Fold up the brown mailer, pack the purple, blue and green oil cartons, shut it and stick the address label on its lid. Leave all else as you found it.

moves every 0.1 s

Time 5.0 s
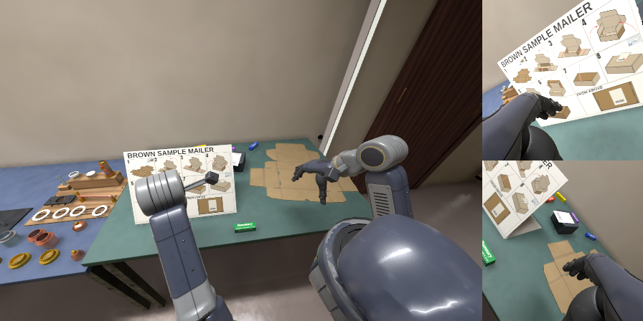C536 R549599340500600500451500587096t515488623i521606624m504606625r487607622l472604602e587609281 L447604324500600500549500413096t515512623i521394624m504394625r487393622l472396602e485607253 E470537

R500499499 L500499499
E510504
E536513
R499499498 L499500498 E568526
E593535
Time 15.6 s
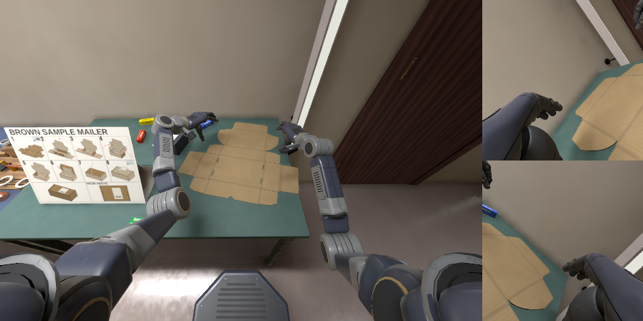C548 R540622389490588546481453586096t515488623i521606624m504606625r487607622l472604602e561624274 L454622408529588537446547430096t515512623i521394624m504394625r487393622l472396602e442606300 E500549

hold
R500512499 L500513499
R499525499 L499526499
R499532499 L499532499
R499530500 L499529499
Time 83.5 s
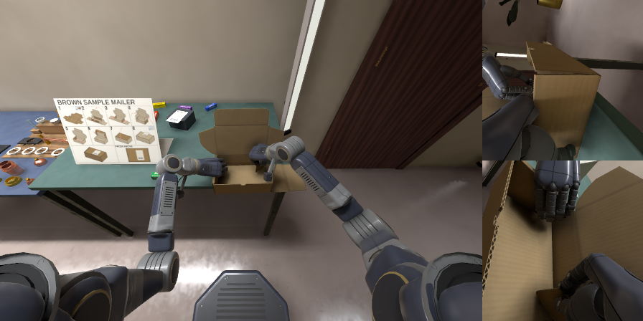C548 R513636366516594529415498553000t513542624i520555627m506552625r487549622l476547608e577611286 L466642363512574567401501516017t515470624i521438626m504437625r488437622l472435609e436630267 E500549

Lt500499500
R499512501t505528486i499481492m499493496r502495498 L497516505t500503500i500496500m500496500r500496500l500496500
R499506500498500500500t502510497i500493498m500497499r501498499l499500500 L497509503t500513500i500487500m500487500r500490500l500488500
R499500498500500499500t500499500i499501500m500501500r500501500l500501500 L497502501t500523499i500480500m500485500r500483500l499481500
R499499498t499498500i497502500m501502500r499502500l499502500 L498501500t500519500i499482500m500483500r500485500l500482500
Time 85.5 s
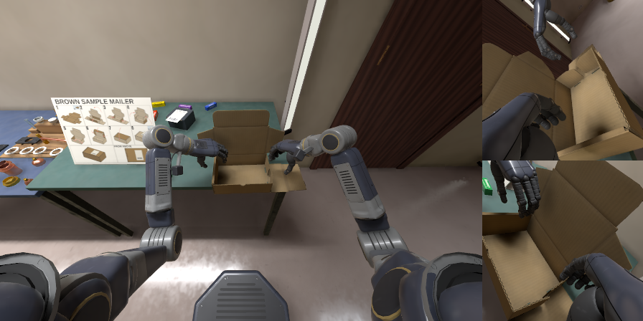C548 R530618347484599496446495584065t515507624i521586626m504587625r487587622l474585610e583614274 L467622355509597522406516471062t515492625i521415626m504414625r487414622l472412609e437623280 E500549

R519503488491512511500l499503499e502509482 L518500500492484503500
R520504488491512511500 L519501500492484502500
R521507487493512511500l499503499 L519501500492484502500
R523510486495513512500 L519504500492484503500
R526515485498513513500 L520513499494486503500
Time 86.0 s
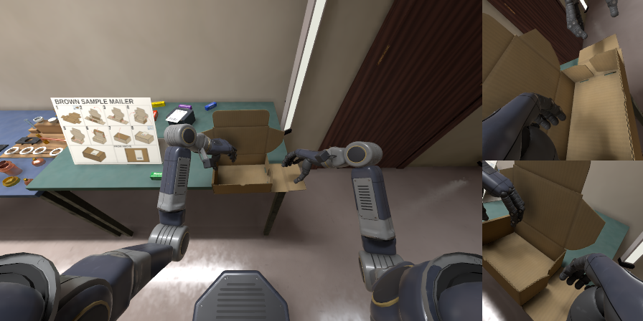C548 R541621340460591490469496595065t515507624i521586626m504587625r487587622l474584610e581621261 L477624355499600508418504443062t515492625i521415626m504414625r487414622l472412609e442622281 E500549

R527519485501513513500l499503499 L520525498498489504500
R528521485503513512500 L517538497503495504500
R528522485503513512500 L513546497506500504500
R528523485503513512500l499505499 L507545498505501503500
R527523485504513513500 L502537498
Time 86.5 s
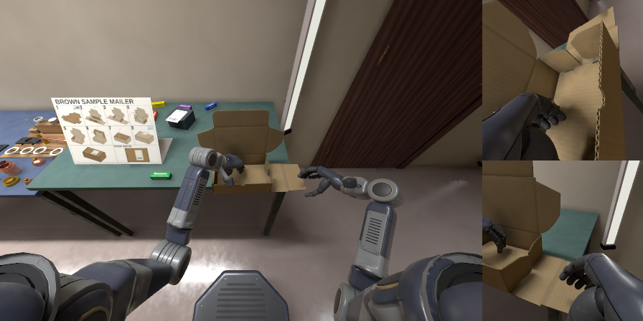C548 R556633333439579508495486599065t515507624i521586626m504587625r487587622l473586610e562631243 L484644354492599513422502438063t515493624i521415626m504414625r487414622l472412609e443628271 E500549

R527523485504513513500l499503499 L499520499
R527526486503513512500l499503499 L498514498t500498500
R522535489502510510500 L497513499499501499500t501498500i501500500
R513542492502507507500l499503499 Lt502497501
R492539496501504504500 Lt502496501
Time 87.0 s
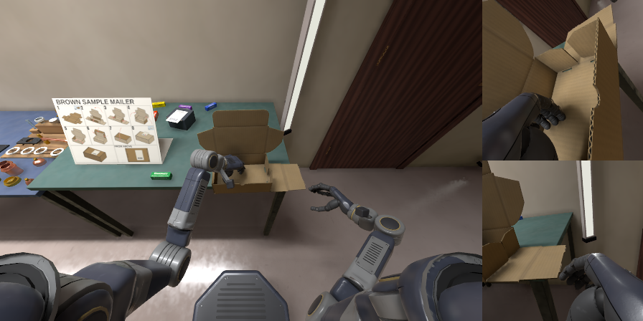C548 R566650328428565525517481597065t515507624i521586626m504587625r487587622l473587610e545634240 L484645355492599513422502438064t514494624i520415625m504414625r487414622l472412609e443628270 E500549

R474529499
R477515500 Lt502495501i501499500
R491504500499500499500
Li501500500
Lt502495500i501500500
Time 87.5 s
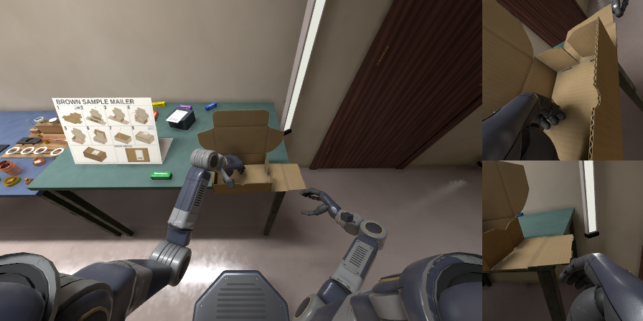C548 R559656328428565525518482597065t515507624i521586626m504587625r487587622l473586610e537633239 L484645355492599513422501438064t514493624i521414625m504414625r487414622l472412609e443628271 E500549

hold
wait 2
Lt502494501i501501500
hold
hold
R499500509 Lt502493501
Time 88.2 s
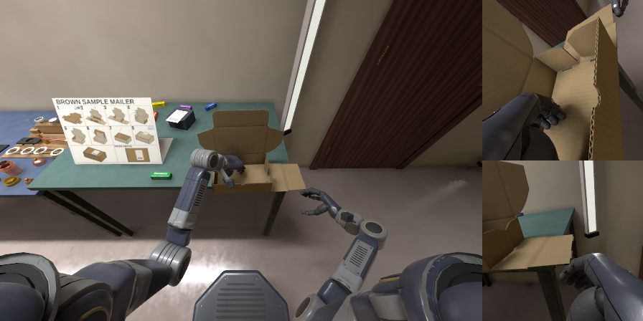C548 R559656328428565525518482597065t515507624i521586626m504587625r487587622l473586610e537633239 L484645355491599513422501438064t515493624i521414625m504414625r487414622l472412609e443628271 E500549

R499497516
R498481513501499499500 Li501501501
R497465507503497499500 Lt503493500
R495462504507492498500 Li501501501
R493467504510487498500 Lt501495500i500503500m500501500
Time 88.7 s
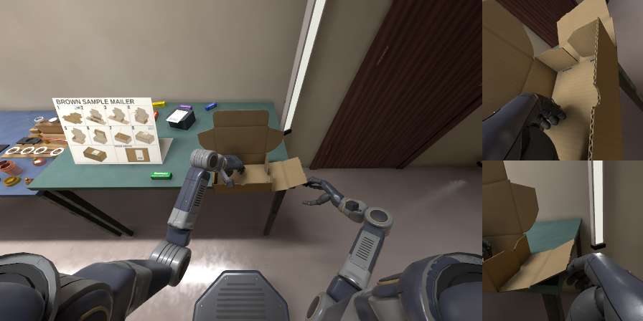C548 R558642333428565524509475596064t515507624i521586626m504587625r487587622l473586610e545634240 L484645355492599513422502438063t515493624i521414626m504414625r487414622l472412609e443628271 E500549

R492473506512485498500 Lt501491500i499505500m500503500
R490478508512485497500i501501499e529497504 Lt501487500i499507500
R488481509512486497500 Lt501488500i500506500
R488484510512486497500 Lt501491500i500504500
R486485511512485498500 Lt501493500i500503500m500499500
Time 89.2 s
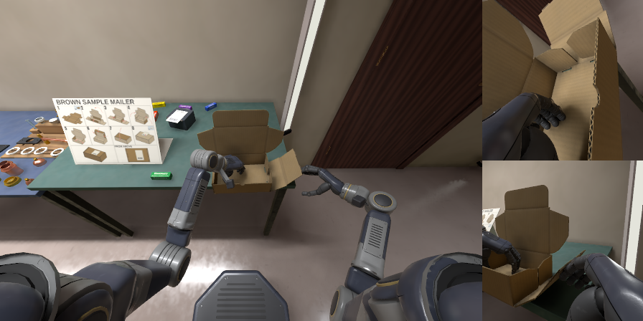C548 R552631338425564518481454587064t515507624i521586625m504587625r487587622l473586610e559632243 L484645355492599513422502438062t514493624i520415626m504417625r487414622l472412609e443628271 E500549

R485487511512485498500 Lt501495500
R483489511512486497500 Li501502500m500498500
R482491511512486497500i500502501 Lt501496500i501501500
R482492511512485497500
R482493512512485497500 Lt501497501
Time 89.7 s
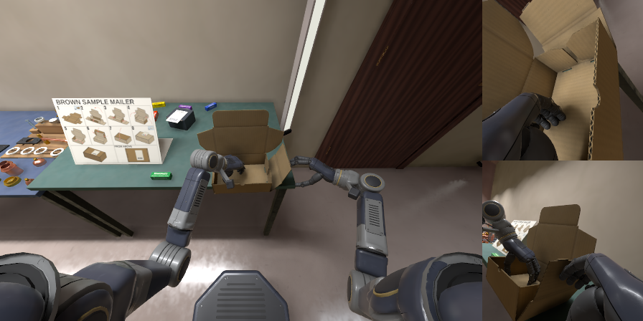C548 R544626343425565511456438565065t515507624i521586626m504587625r487587622l473586610e571628251 L484645355492599513422502438064t514494624i521415625m504415625r487414622l472412609e443628270 E500549

R481495512512486497500i500502500
R479496511512486497500
R479497511511486497500
R479498511511486497500
R481498509512486497500 Lt501496500
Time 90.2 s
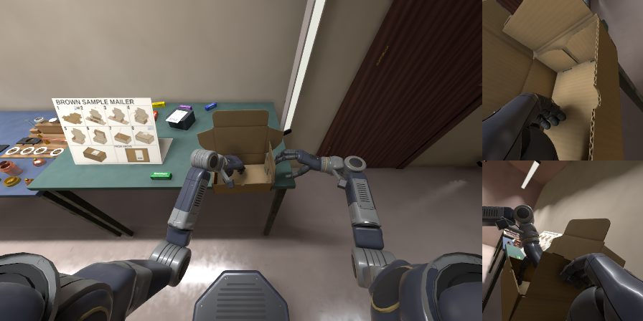C548 R533624349426567505438430536065t515507624i521587626m504587625r487587622l473586610e577622264 L484645355492599513422502438064t514494624i521415625m504415625r487414622l472412609e443628270 E500549

R483498507512486497500 Lt501495500
R483499506512486497500
R481502506512486497500
R478508505510487495500e500487523 Lt501496501
R475515504508489493500
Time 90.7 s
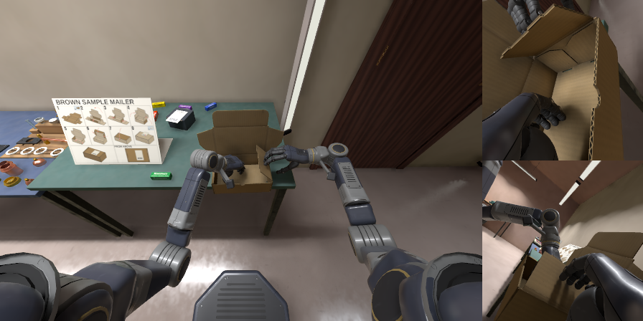C548 R524626352430572501428430504064t515507624i521586626m504587625r487587622l473586610e578615278 L484645355492599513422502438064t514495624i521415625m504415625r487414622l472412609e442628270 E500549

R476523503504493488500 L497513498
R479526502501498484500i500500499 Lt501497500
R488518501500500489500i500499499
R496507500i500499500 Lt501496500
R499502500500501499500
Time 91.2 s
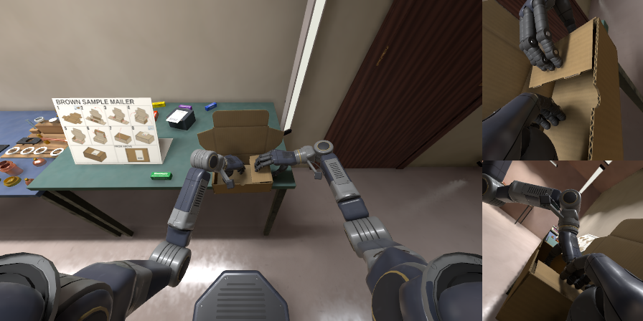C548 R518634353443582500418443500065t515507624i521587625m504587625r487587622l473586610e576614282 L484645355492599513422502438064t514495624i521415625m504415625r487414622l472412609e443628270 E500549

Ri500499501 Lt501497501
R499501500500500499500m500499500
Rt500506500r500496500l500501499
R499504501501499498500i500501500m499500500r500495500l500500499
R499507501501499496500t500501500l499500499 Li500499500
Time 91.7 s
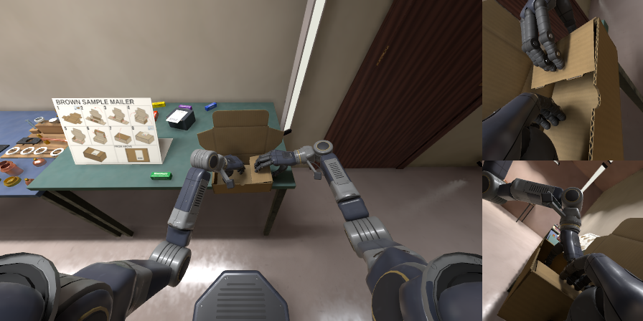C548 R518636353445583501417445499062t515510624i521588626m504587625r487584622l474583611e576614282 L484645355492599513422502438064t514495624i521415625m504415625r487414622l472412609e443628270 E500549

R499508502501499493500t500506500i500496500m500497500l499500499
R498508503501498491500i500494500r500499500l499501498
R498508503501498488500t500507500i500495500r500499500l499501498
R497509503501498484500t500506500i500496500m500497500r500498500l499499498
R497509504501498482500t500506500i500496500m500496500r500499500l499498499e505488512
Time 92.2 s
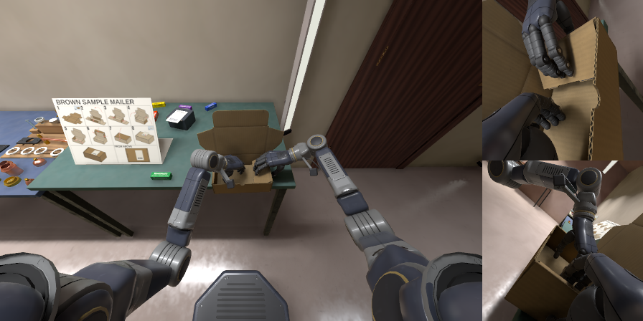C548 R518640354464593501407464495053t516516624i521584625m504584625r488582622l473582609e577611285 L484645355492599513422502438064t514494624i520415625m504415625r487414622l472412609e443628271 E500549

R497509504501498481500i500495500m500496500r500499500e504486513
R497508503501498481500t499504500i499495500m500496500r500499500l500498500
R497507503501497482500t499504500i499495500m500496500l500497500
R499506502500497483500t499504500i500495500m500496500l500497500
R500504501500498486500t500506499i500494500m500496500r500499500l500497500
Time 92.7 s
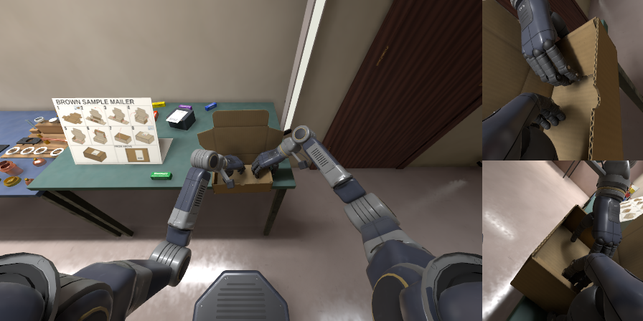C548 R519644355496600500401496490042t515522624i521578625m504578625r488581622l472577609e578603292 L484645355492599513422502438064t514494624i520415625m504415625r487414622l472412609e443628271 E500549

R502502500502498492500t500508498i500494499m500496499l500497500
R503501499504497497500t500508498i500494499m500496499r500499500l500496500
R504500499505497499500t500507499i500494499m500497500r500498500
R504500499505497500500t501506499i500494499m500497500l500497500
R504500499504497500500t501506499i500492499m500497500
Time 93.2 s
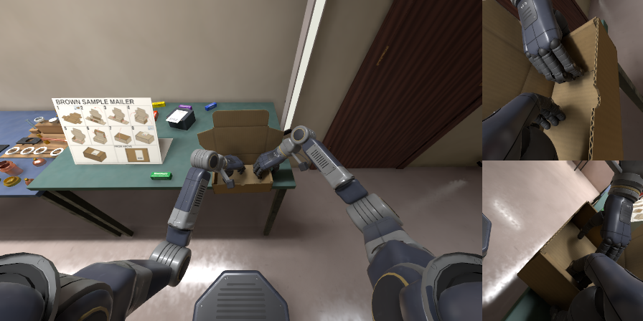C548 R521644355500600508401502485029t516530623i521574625m504573625r488579622l473573609e579603291 L484645355492599513422502438064t514494624i521415625m504415625r487414622l472412609e443628270 E500549

R504500499504498500500t500506499i500491499m500496500r500498500l500498500
R504500500504499500500t500506499i500489498m500495499l500498500
R505500500t500507499i500488498m500495499r500498500l500498500
Rt501508498i500487497m500494498r500497499l500497500
R505501501t501508498i500486497m500493498l500498500
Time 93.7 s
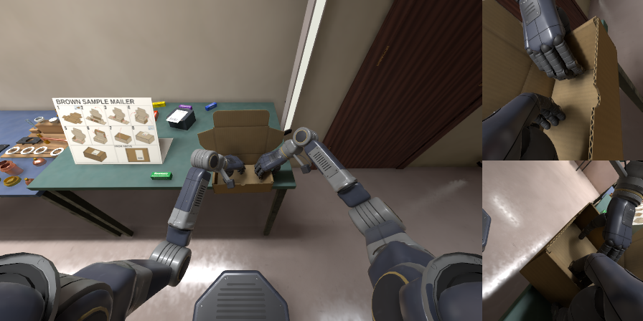C548 R522644355500599512401502483024t515534623i521574625m504572625r488575621l473569609e580604289 L485645355492599513422502438063t514494624i521414625m504415625r487414622l472412609e443628270 E500549

Rt501508497i500485497r500497500
Rt501509497i500484497
Rt501509497m501492498r500498500
Rt501510497i500483497r500497500
Rt501511496i500484496
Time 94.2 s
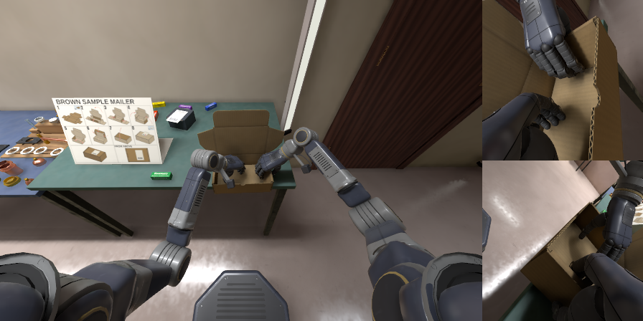C548 R523644355500599512401502484020t515536622i521571625m504569625r488572621l473569609e580604289 L485645355492599513422502438063t514494624i521414625m504415625r487414622l472412609e443628270 E500549

Rt501513496i499482496m500492498r500497500l500498500
Rt501514495m500492497r500497500
R502500500t501512496i499486496m500493498
R498500500t501504499i500496499m500499500r500501500l500501500
R494500499t501498500i501503500m500503501
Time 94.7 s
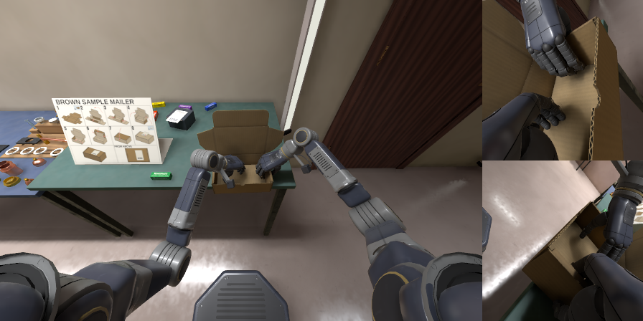C548 R522644355501599512401503484014t515537622i521567625m504566624r488569621l473568609e580604289 L484645355492599513422502438064t514494624i520415625m504415625r487414622l472412609e443628270 E500549

R493500499r500499500
Rm500502500r500499500
Ri500499500m500499500 Li501500500
Ri500497500m500499500
Rt500494502i500500501m500499501r500498500l500498500
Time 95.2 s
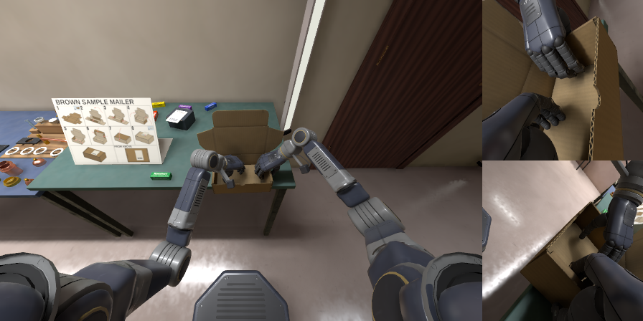C548 R521644355501599512401503484019t515533622i521568625m504567625r488569621l473568609e580604290 L484645355492599513422502438064t514495624i521415625m504415625r487414622l472412609e443628270 E500549

R498501500i500497501m500496501r500496500l500495500
R499501500i500496500r500496500
R501500501i500494500m500495500r500496500l500495500
R502500501i500494500m500494500r500496500l500495500
R502500501i500495500m500494500r500496500l500495500
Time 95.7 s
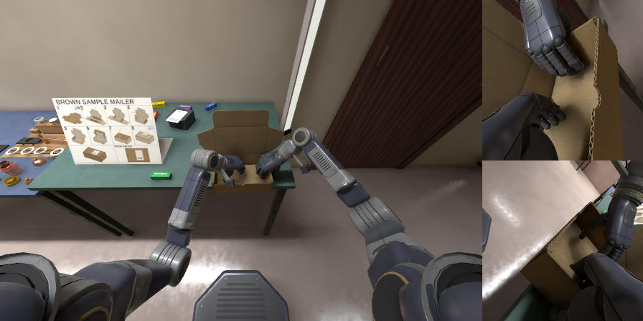C548 R522644355500599512401502483020t515528624i521564626m504562626r488562621l473561609e580604290 L484645355492599513422502438064t514494624i521415625m504415625r487414622l472412609e443628270 E500549

R503500500t500502499i500497499m500499499r500494500l500497500
R504500501t501513496i499492497m500497497
R504501501t503526491i499485494m500493496
Rt504534484i499478491m500488495r500495498
Rt504529486i499478491r501494498
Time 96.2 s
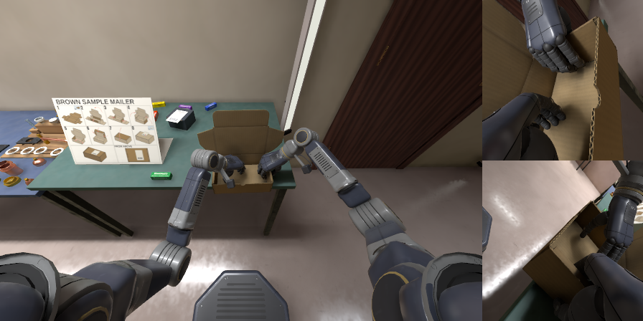C548 R523645355500599512401502484004t516541621i522560624m504558624r488557621l473559609e580604289 L484645355492599513422501438064t514494624i521415625m504415625r487414622l472412609e443628270 E500549

Ri499481492m501491496l500499500
Rt503525488i498480492m501490496l500498500
Rt503522490i498481493m501491497r500497499
R500499500t503526487i498480492m500490496
R500499500501500500500t503521490i499483493m500492496
R499500499507500501500t502519491i498484493m500492496e507504491
R498500497514499503500t502523489i497482492m501491496
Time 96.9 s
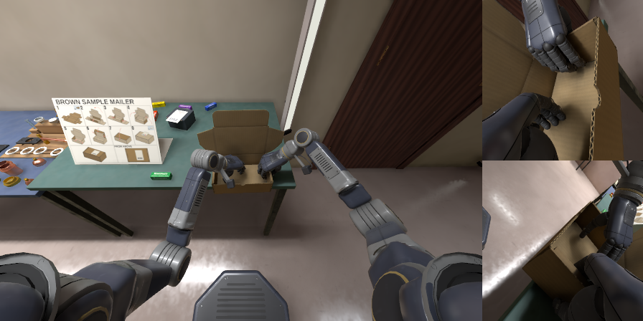C548 R523644355500599516401502484004t516540621i522559625m504558625r488556621l473557609e581605287 L484645355492599513422501438064t514494624i521415625m504415625r487414622l472412609e443628270 E500549

R499499497518499504500t502518492i498485494m501493497
R499499498519499504500t502517493i499487495r500498499
R499498499518499503500
R499497499517499504500t502519492i500486495
R499498499517498504500t502523489i500484494m500492496
